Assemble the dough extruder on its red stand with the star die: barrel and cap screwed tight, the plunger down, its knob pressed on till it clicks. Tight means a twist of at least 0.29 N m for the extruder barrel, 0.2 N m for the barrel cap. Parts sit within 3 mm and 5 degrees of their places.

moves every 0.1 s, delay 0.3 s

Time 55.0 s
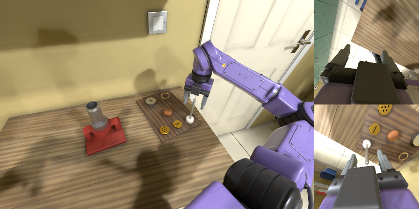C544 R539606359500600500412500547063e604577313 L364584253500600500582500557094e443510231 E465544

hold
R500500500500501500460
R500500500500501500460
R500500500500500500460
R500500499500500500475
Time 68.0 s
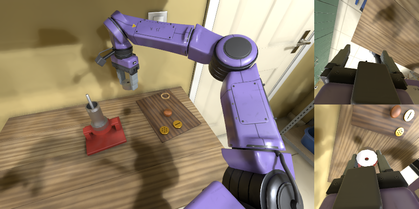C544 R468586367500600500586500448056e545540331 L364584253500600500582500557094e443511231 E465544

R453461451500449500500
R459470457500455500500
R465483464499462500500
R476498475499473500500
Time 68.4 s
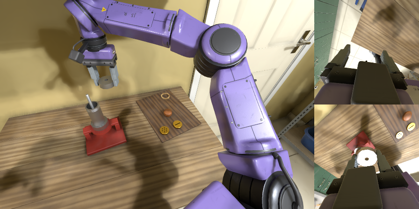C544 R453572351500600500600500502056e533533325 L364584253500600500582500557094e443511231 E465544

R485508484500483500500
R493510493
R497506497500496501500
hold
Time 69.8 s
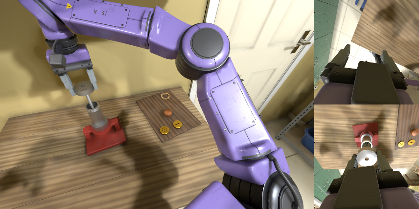C544 R441570339500600500589500546056e521531320 L364584253500600500582500557094e443511231 E465544

R500523499
R501525499
R500526500
R500523500
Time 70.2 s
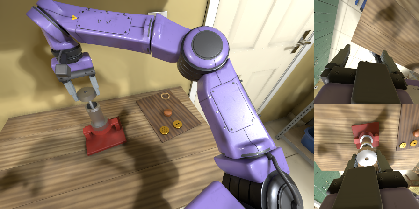C544 R441576339500600500589500545056e523533322 L364584253500600500582500557094e443511231 E465544

R500520500
R500516500
hold
R500506500
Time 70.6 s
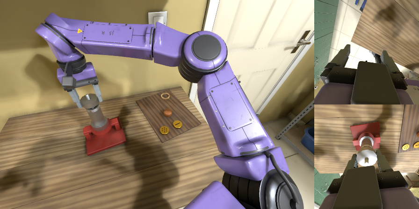C544 R441583339500600500589500545056e524536325 L364584253500600500582500557094e443511231 E465544

hold
hold
R500502499500524500500
R500502499500547500500
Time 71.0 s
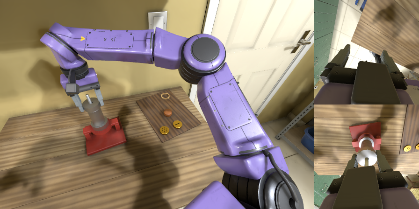C544 R441588339500600500589500545056e524538326 L364584253500600500582500557094e443511231 E465544

R500502499500567500500
R500502499499575500500
R500502499499578500500
R500502500499579500500
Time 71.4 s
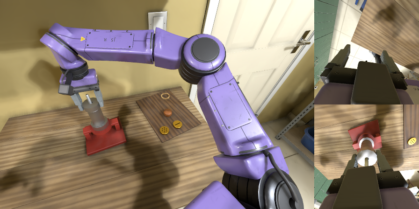C544 R441588339500600500596500529056e524538326 L364584253500600500582500557094e443511231 E465544

R500502500499580500500
R500502500499580500500
R500502500500580500500
R500502500500580499500
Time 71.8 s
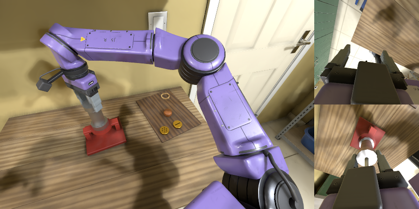C544 R441588339500600500582500442056e524538326 L364584253500600500582500557094e443511231 E465544

R500502500500580499500
R500502500499580500500
R500502500499580500500
R500501500499580500500
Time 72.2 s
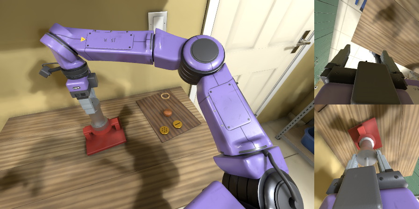C544 R441588339500600500521500402056e524538326 L364584253500600500582500557094e443511231 E465544

R500501500499580500500
R500501500500580500500
R500501500500579500500
R500501500500579500500
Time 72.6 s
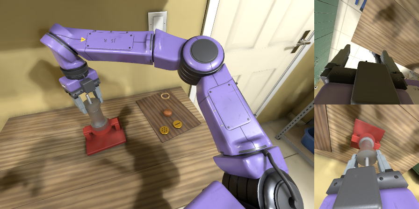C544 R441588339500600500441500419056e524539327 L364584253500600500582500557094e443511231 E465544

R501501500500579500500
R501501500499579500500
R501501500499579500500
R501501500499579500500
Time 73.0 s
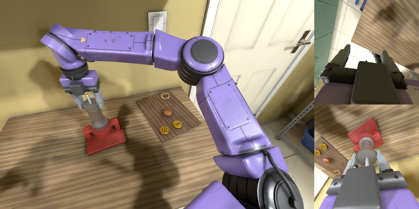C544 R441588339500600500400500502056e524539327 L364584253500600500582500557094e443511231 E465544

R500501500500579500500
R500501499500580500500
R500501499500580500500
R500501499500576500500
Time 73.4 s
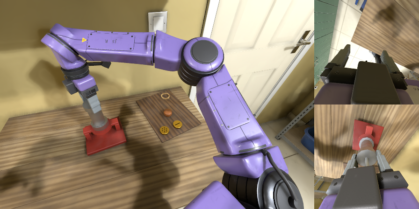C544 R441589339500600500427500569056e524540327 L364584253500600500582500557094e443511231 E465544

R500501499500556500500
hold
hold
hold
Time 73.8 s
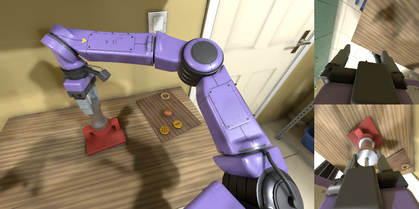C544 R441589339500600500512500599056e524540328 L364584253500600500582500557094e443511231 E465544

hold
hold
R500501500500500500515
hold
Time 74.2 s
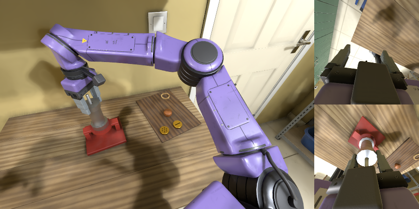C544 R441589339500600500531500595056e524541328 L364584253500600500582500557094e443511231 E465544

hold
hold
R500500500500496500500
R500500500500476500500
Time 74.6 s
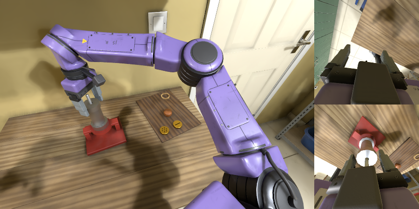C544 R441589339500600500531500595071e524541328 L364584253500600500582500557094e443511231 E465544

R500500500500452500500
R500499500500433500500
R500499500500423500500
R500499500500420500500
R500500500500419500500
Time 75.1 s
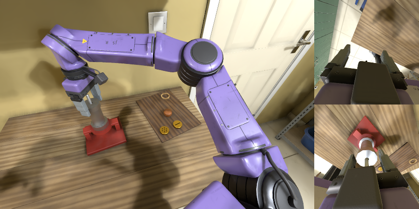C544 R441589339500600500513500599071e524541328 L364584253500600500582500557094e443511231 E465544

R500500500500419500500
R500500500500419500500
R500500500500418500500
R500500500500418500500
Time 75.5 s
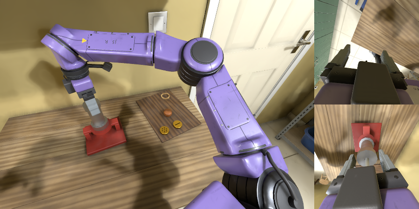C544 R441589339500600500435500576071e524540327 L364584253500600500582500557094e443511231 E465544

R500500500500418500500
R500500500500418501500
R500500500500419501500
R500500500500419500500
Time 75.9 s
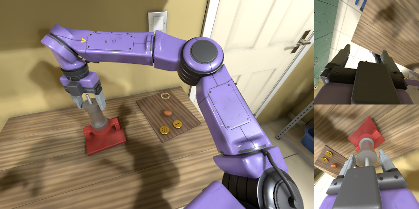C544 R441589339500600500400500500071e524540327 L364584253500600500582500557094e443511231 E465544

R500500500500419500500
R500500500500418500500
R500500500500418500500
R500500500500418500500
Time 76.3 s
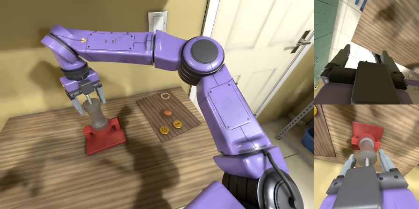C544 R441589339500600500436500423071e524539327 L364584253500600500582500557094e443511231 E465544

R500500500500418500500
R500499500500419500500
R500499500500419500500
R500499500500419500500
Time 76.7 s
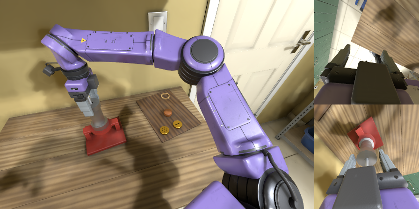C544 R441589339500600500507500400071e524539327 L364584253500600500582500557094e443511231 E465544

R500500500500418500500
R500500500500422500500
R500500500499442500500
hold
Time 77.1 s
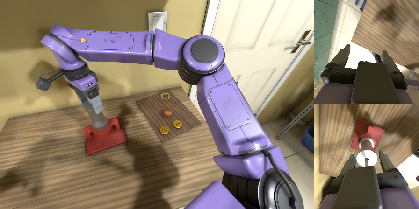C544 R441589339500600500587500450071e524538326 L364584253500600500582500557094e443511231 E465544

hold
hold
hold
hold
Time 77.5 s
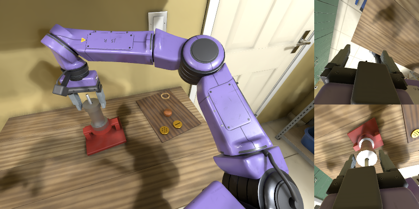C544 R441589339500600500599500517071e524538326 L364584253500600500582500557094e443511231 E465544

R500500500500500500460
R500500500500500500460
R500500500500500500460
R500500500500500500490
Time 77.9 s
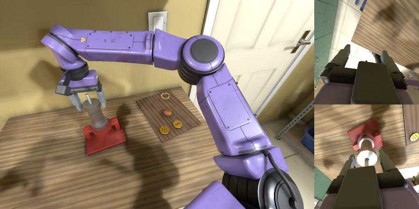C544 R441589339500600499598500520071e524538326 L364584253500600500582500557094e443511231 E465544

R500500500500504500490
R500500500501524500490
R500500500501548500500
R500500500501568500500
R500500500500577500500
